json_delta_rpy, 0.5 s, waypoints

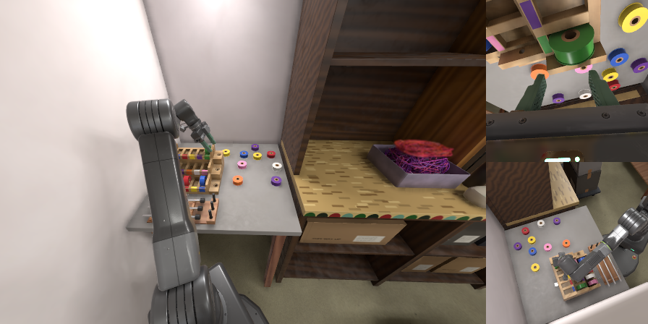R 614 -329 163, -24 -39 -89, 72 -69 11, 59. Base. Camera -95 -50 619, 66 -45 -60, -56 -83 0

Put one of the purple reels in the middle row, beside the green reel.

{"arm": {"position": {"x": -70.2, "y": -47.9, "z": -16.7}, "rotation": {"roll": 5.9, "pitch": -16.5, "yaw": -14.6}, "grip": 0.65}, "base": {"forward": -0.1, "left": 0.0, "turn_left": 0.0}}
